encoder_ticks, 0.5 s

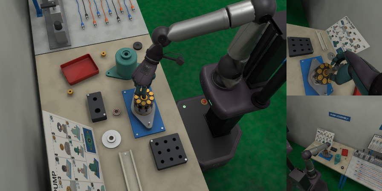R joints -5 2 -13 106 37 51 -67, 480 41 1046, 1 1 -100, 76 65 2, 27, tips 14 25 125, 25 67 125, 6 68 126, -10 42 58, -22 41 53. Torso joints 594. Base. Camera 686 576 2022, -17 -46 -87, -96 28 4
1993,2067,1900,3257,2470,2629,1288,27,14,25,125,25,67,125,6,68,126,-10,42,58,-22,41,53,594,0,0,2048

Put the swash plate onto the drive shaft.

1990,2056,1903,3205,2438,2677,1340,28,15,25,125,24,68,125,6,69,125,-10,41,64,-21,40,58,594,0,0,2048
